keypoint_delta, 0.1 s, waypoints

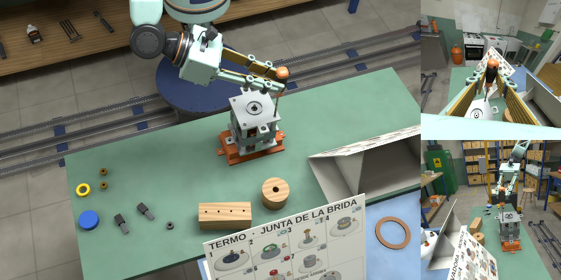R 136 925 764, 92 38 -10, -9 -3 -100, 33. Base. Camera 1286, -2 85 53, 100 3 0

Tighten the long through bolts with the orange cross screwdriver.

R501501503496501460501503525 B500501500
